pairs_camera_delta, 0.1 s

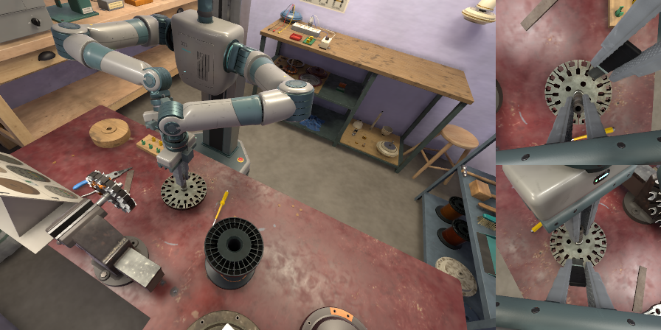R -256 -28 808, 10 92 39, -94 21 -26, 25. L -224 48 780, -12 65 75, 40 -67 63, 18. Base. Camera 747, 13 -65 -75

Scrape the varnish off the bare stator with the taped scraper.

R: position x=+11 y=-3 z=+4 rotation rx=-0.1 ry=+3.2 rz=+3.9 grip=-9 | L: position x=-1 y=+1 z=-2 rotation rx=+4.0 ry=-22.6 rz=-26.4 grip=-18 | base forward=+0 left=+0 turn_left=+0.0
